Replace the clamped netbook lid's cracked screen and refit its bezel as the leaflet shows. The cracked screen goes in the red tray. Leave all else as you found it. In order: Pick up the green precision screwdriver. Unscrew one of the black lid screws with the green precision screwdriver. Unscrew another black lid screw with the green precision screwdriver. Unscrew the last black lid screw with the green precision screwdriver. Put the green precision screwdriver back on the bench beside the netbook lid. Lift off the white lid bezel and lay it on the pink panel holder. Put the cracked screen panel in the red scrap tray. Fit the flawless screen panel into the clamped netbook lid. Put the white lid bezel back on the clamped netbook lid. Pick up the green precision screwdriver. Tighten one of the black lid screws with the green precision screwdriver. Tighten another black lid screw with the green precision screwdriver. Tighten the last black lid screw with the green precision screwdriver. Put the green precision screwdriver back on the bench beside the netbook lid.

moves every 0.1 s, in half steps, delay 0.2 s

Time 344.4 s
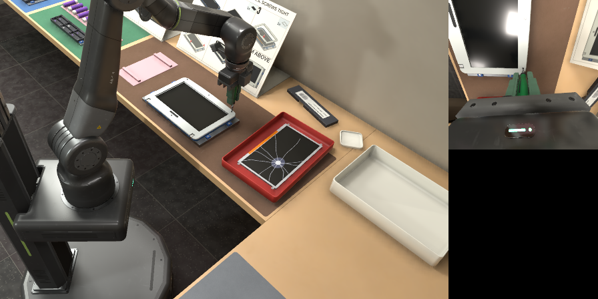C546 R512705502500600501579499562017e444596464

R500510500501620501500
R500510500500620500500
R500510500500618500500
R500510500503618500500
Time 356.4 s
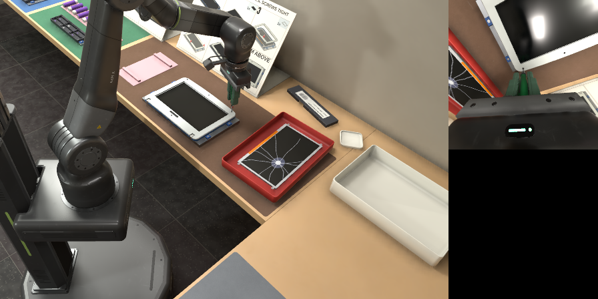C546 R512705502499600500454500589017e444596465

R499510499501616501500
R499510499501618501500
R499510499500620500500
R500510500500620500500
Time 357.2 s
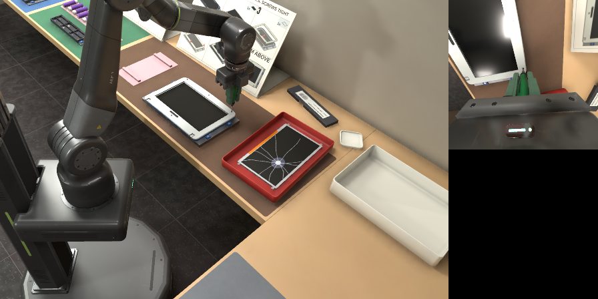C546 R512705502500600502590500543017e444596464

R500510500500618500500
R500510500501618501500
R500510500503618500500
R500510500500620500500
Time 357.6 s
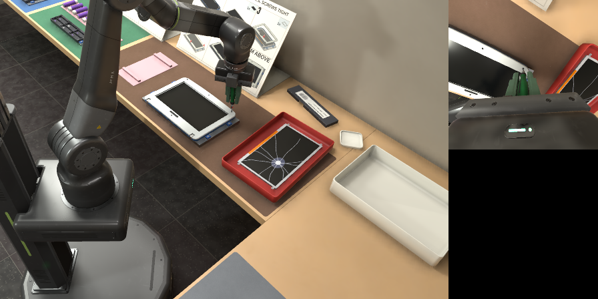C546 R512705502501600501590500457017e444596464

R500510500500620500500
R501510499500618500500
R501510499501618499500
R501510499501620499500
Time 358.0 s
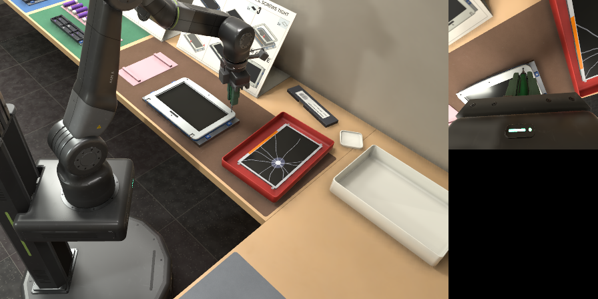C546 R512705502501600500533500406017e444596465

R499510499500620500500
R499510499500618500500
R499510499500618500500
R499510499500618500500
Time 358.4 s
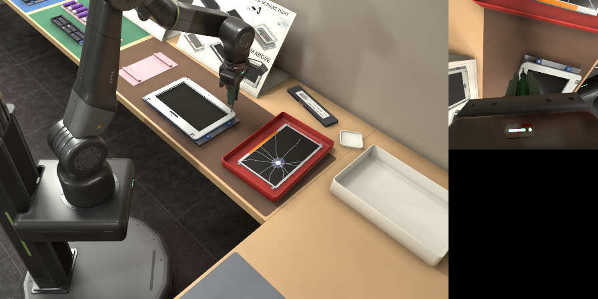C546 R512705502501600499438500422017e444596465

R499510499500618500500
R499510499500620500500
R499510499500620500500
R499510499500610500500
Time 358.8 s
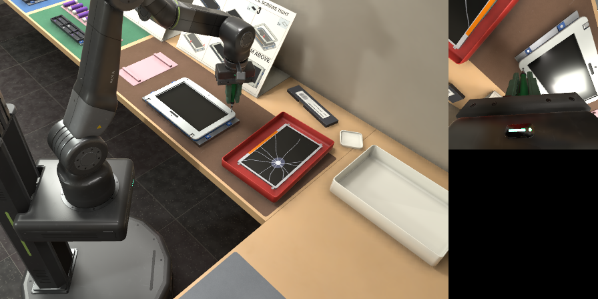C546 R512705502500600499400500500017e444596465

R500510497500570500500
hold
hold
hold
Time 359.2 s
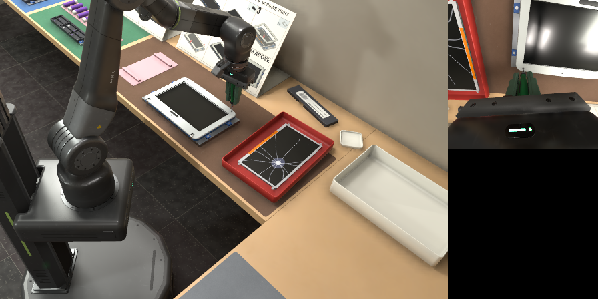C546 R512705502499600499419500558017e444596465

R499502499500496500500
R499494499500484500500
R499494499500446500500
R499496499500406500500
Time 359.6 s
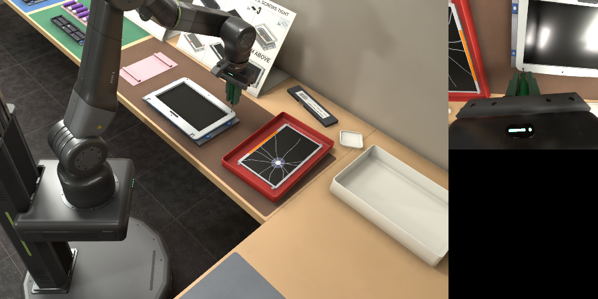C546 R512705502499600499416500554017e444596465

R499498499500390500500
R500498497500388500500
R500498497501386499500
R499498499501386499500
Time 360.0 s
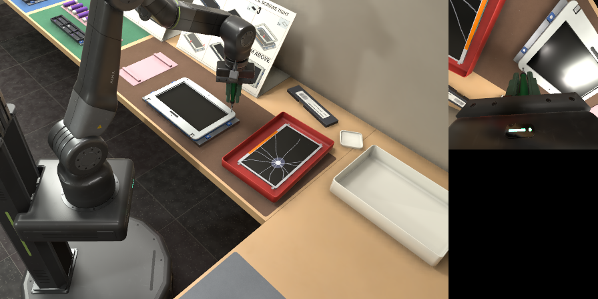C546 R512704502500600499402500479017e444596465

R499498499500386500500
R499500499500386500500
R499500499500388500500
R499498499499388499500
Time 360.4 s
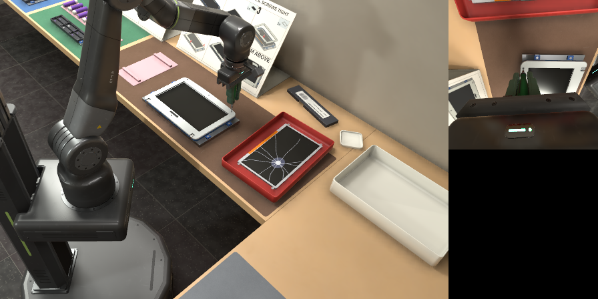C546 R512704502501600500454500411017e443596464

R500498500499386499500
R500498500500386500500
R499500499500386500500
R497500497500386500500
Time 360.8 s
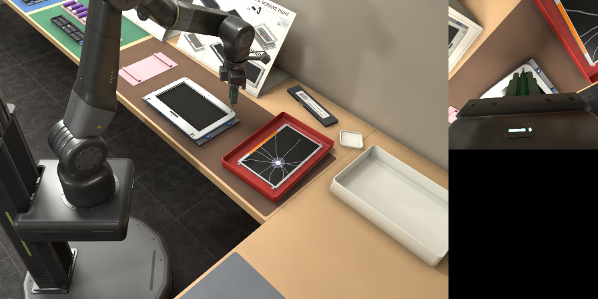C546 R513704502501600500529500404017e443596464

R499498499500386500500
R499498499500386500500
R499500499500388500500
R499498499501388499500
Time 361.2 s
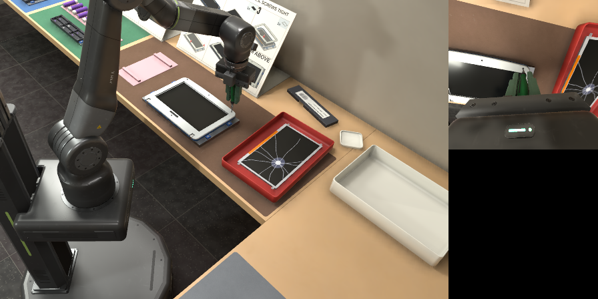C546 R512704502500600501596500471017e443596464

R499498499501386499500
R497498497500386500500
R497498497500386500500
R499498499500386500500
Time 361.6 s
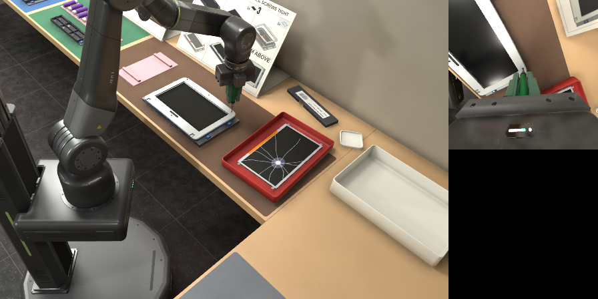C546 R512704502499600501583500555017e444596464

R499498499501386499500
R499500499501386499500
R499498499500388497500
R499500499499394499500
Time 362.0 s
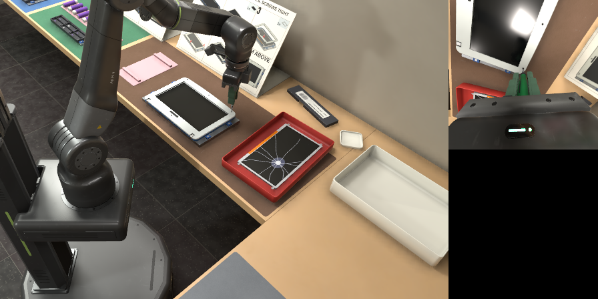C546 R512704502498600501510500599017e444596464

R499508499500428500500
R499514499501464501500
R499512499
R499512499500498500500
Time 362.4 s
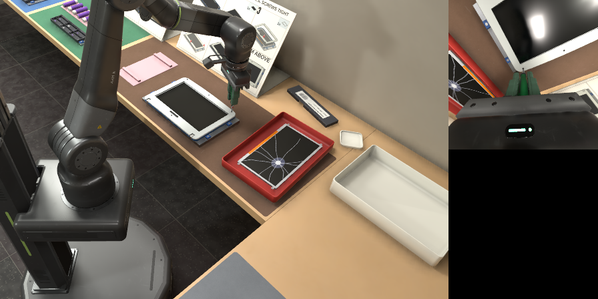C546 R512705502499600500458500591017e444596465

hold
hold
R499512499500550500500
R499512499500600500500
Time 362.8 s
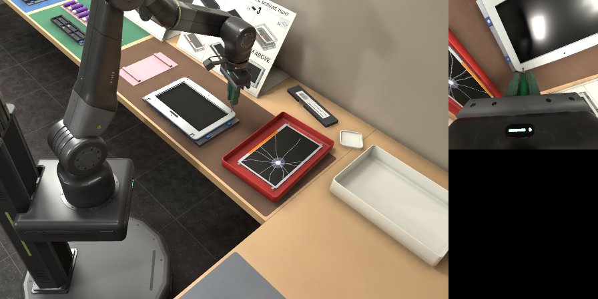C546 R512705502499600500454500589017e444596465

R499512499501616501500
R499512499501618501500
R499512499500620503500
R500512500499620501500
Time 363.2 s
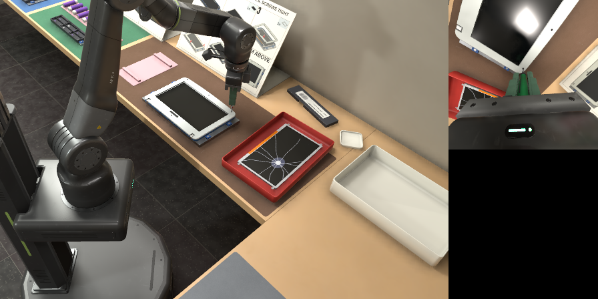C546 R512705502499600501533499594017e444596465

R500512500499618501500
R499512499501618501500
R499512499501620501500
R500512500500620500500
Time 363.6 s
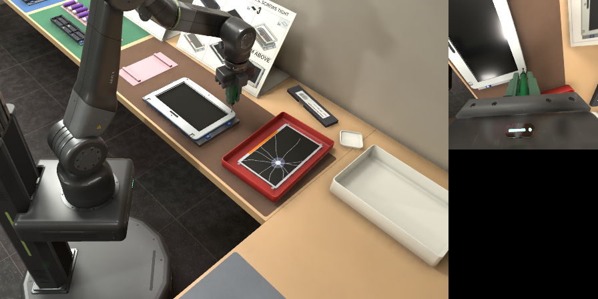C546 R512705502500600501594500533017e444596464

R500512500500618500500
R500512500501618501500
R500512500501620501500
R500512500500620500500
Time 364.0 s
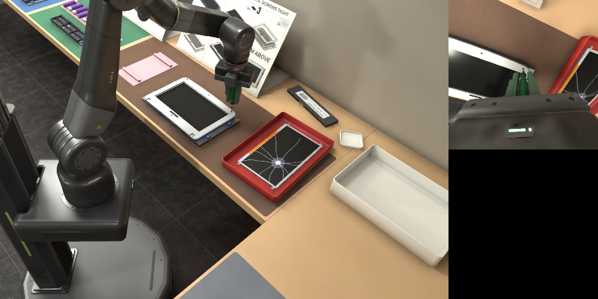C546 R512705502501600501590500457017e444596464

R499512499501618499500
R500512497503618500500
R501512499501620501500
R501512499499620501500
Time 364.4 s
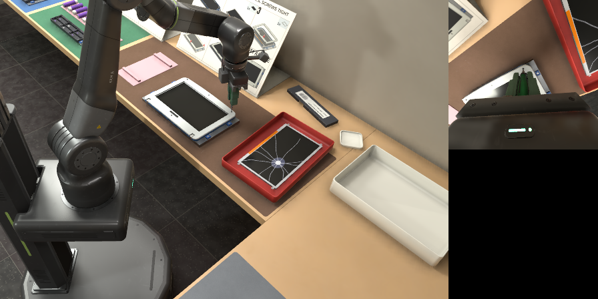C546 R512705502502600501511501401017e443596464

R499512499500618500500
R499512499500618500500
R499512499500620500500
R499512499500620500500
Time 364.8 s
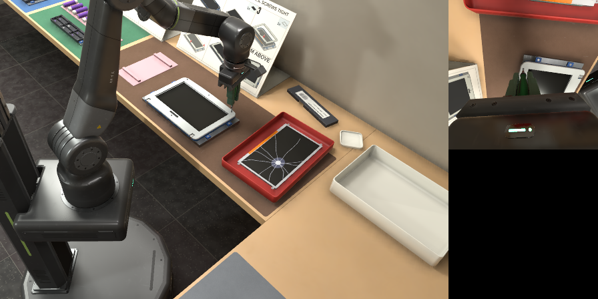C546 R512705502501600500438501422017e444596465

R499512499500618500500
R499512499501618501500
R499512499501620501500
R497512497499612501500
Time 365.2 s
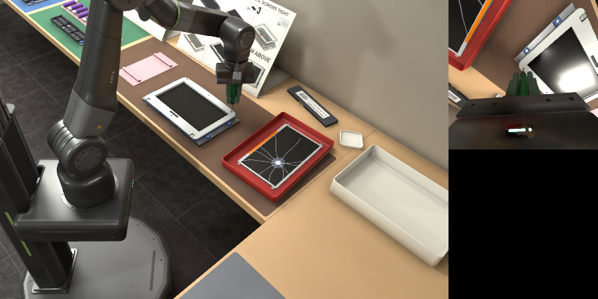C546 R512705502500600499400500500017e444596465

R497512497499568501500
R497512500500524500500
hold
hold
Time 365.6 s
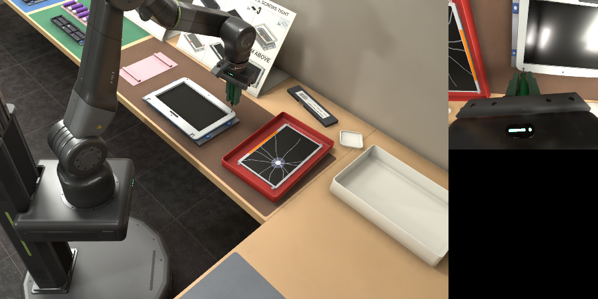C546 R512705502500600500419500559017e444596465

R499512499
hold
R499510499
R499502499499496501500
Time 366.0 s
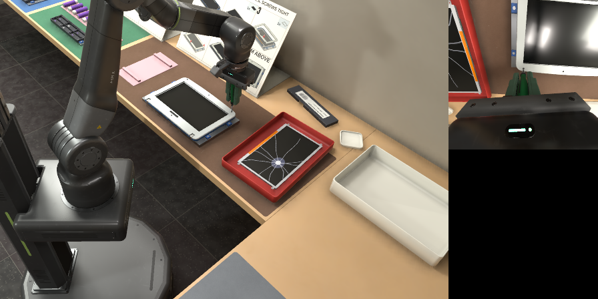C546 R512705502500600500420500559017e444596465

R499496499499484501500
R499494499500446500500
R499494499501406499500
R497496497500390500500
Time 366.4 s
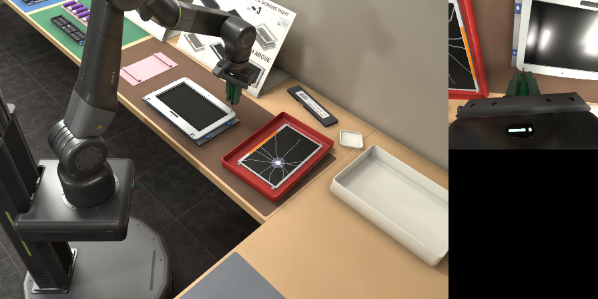C546 R512704502500600499409500542017e444596465

R499498499500386500500
R499500499500386500500
R499500499500386500500
R499498499500386500500
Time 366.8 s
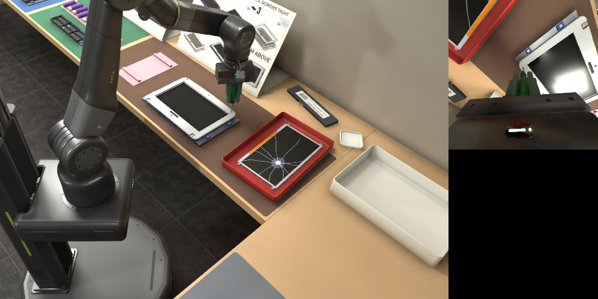C546 R512704502501600499409500458017e443596465

R499498499500388500500
R499500499500388500500
R499500499500386500500
R499498499500386500500
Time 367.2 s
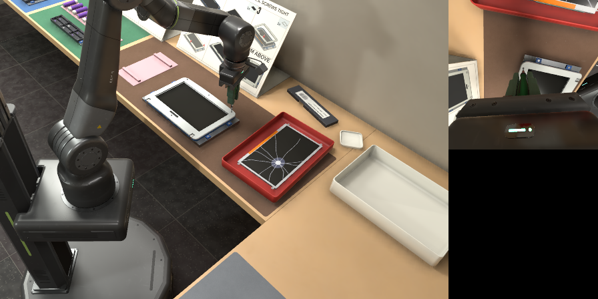C546 R512704502501600500474500403017e443596464

R499498499500386500500
R499498499500386500500
R499500499501386499500
R499500499501388499500
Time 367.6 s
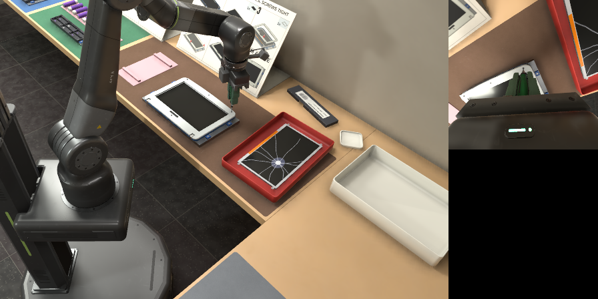C546 R512704502501600501558500419017e443596464

R499498499500388500500
R499498499499386499500
R499498499499386499500
R499498499500386500500
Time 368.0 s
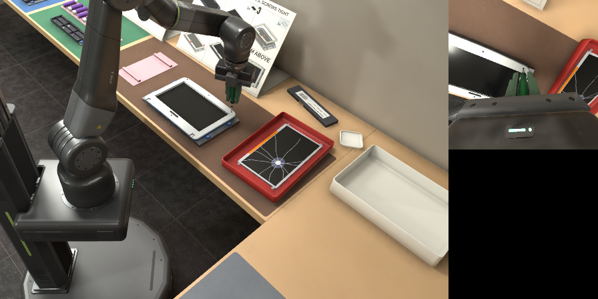C546 R512704502500600501600500493017e443596464

R499500499500386500500
R499500499501386499500
R499498499501386499500
R499498496500388500500
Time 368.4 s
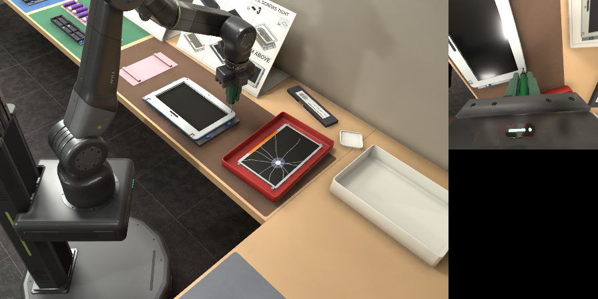C546 R512704502499600501569500572017e444596464

R497498497500388500500
R499498499501386499500
R499500499501392499500
R499508499500428500500
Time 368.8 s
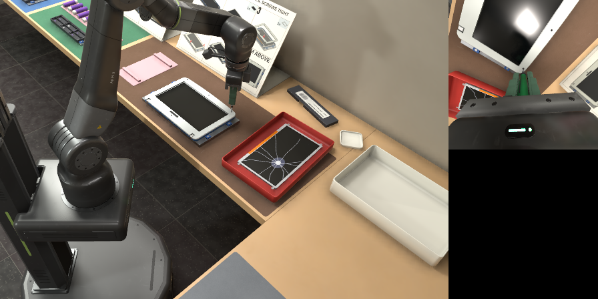C546 R512704502498600500500500600017e444596465

R499514499500466500500
R499512499500486500500
hold
hold
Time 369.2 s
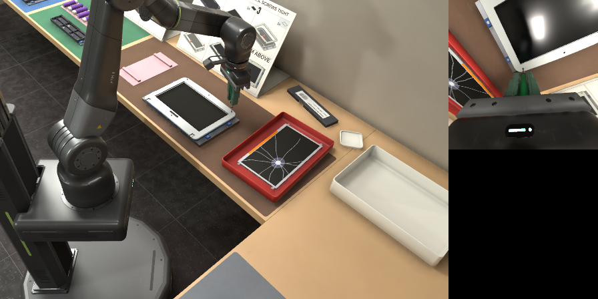C546 R512705502499600500454500589017e444596465

R499512499500552500500
R499512499500602500500
R499512499501616501500
R499512499501618501500
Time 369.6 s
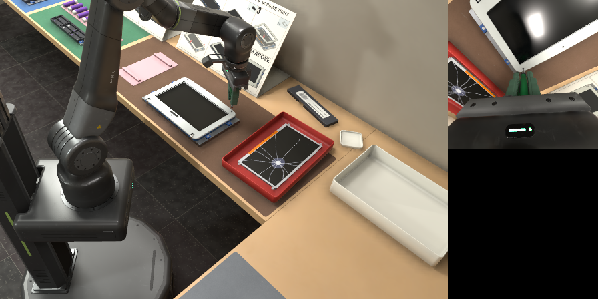C546 R512705502499600500490500599017e444596465

R499512499499620501500
R499512499499620501500
R499512499500618503500
R499512499501618501500
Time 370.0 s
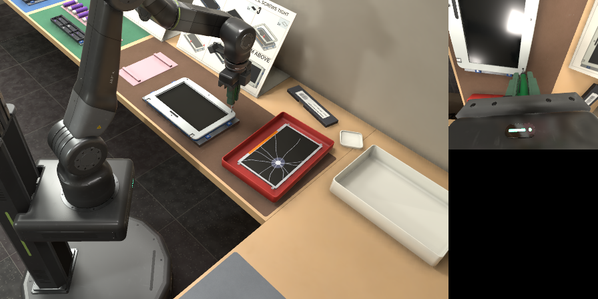C546 R512705502500600501571499570017e444596465

R499512499501620501500
R499512499500620503500
R499512499500618503500
R499512499499618501500
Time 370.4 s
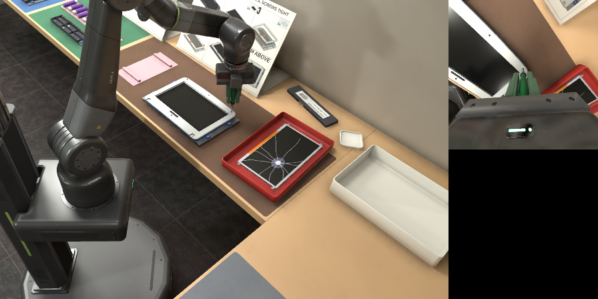C546 R512705502501600502599500488017e444596464

R499512499499620501500
R499512499501620501500
R499512499501618501500
R499512499501618501500
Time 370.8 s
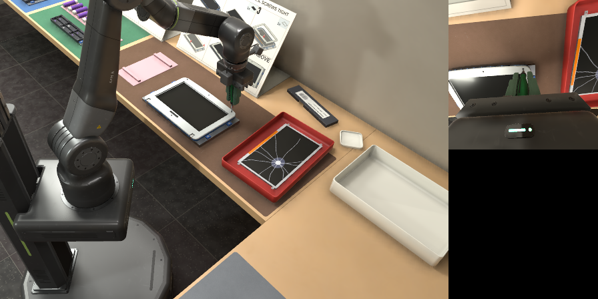C546 R512705502502600501553500415017e443596464

R499512499501620501500
R499512499501620501500
R499512499500618503500
R499512499499618501500
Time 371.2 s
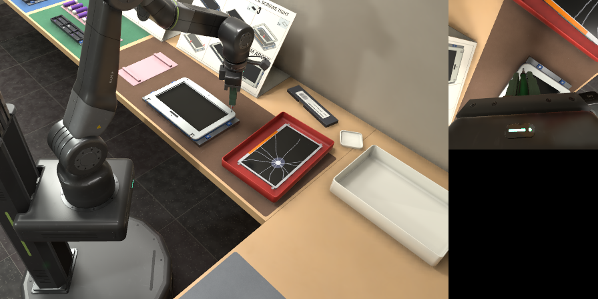C546 R512705502502600500467501406017e443596465

R499512499500620500500
R497512500500620500500
R497512497500620500500
R497512497500618500500
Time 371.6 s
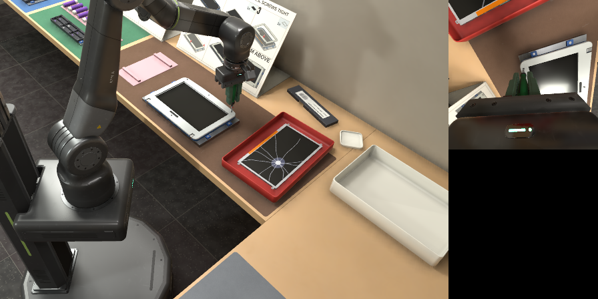C546 R512705502501600499406500467017e444596465

R499512499501618501500
R499512499500612503500
R499512499499570501500
R499512499500526500500
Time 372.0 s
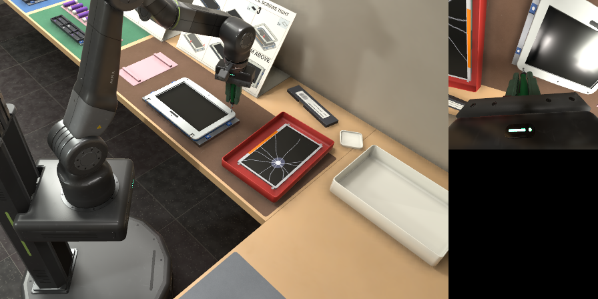C546 R512705502499600499414500551017e444596465

hold
hold
R499502499
R497494500500498500500
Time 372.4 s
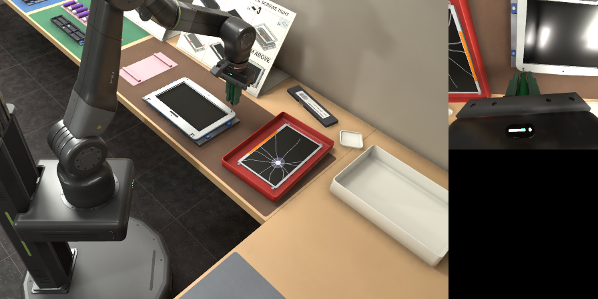C546 R512705502499600500420500560017e444596465

R494480503500482500500
R490470507500460500500
R484478512500432500500
R480488519500408500500
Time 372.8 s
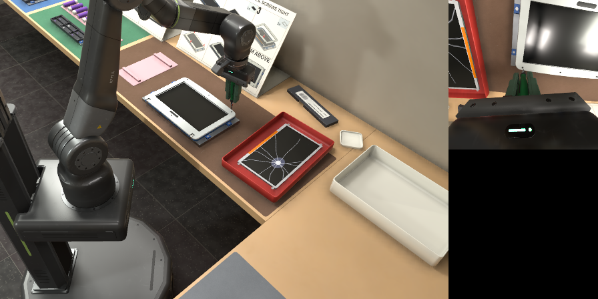C546 R512702502499600499414500551017e443596464

R477494522500394500500
R477498522500390500500
R477498522500390500500
R477498525500388500500
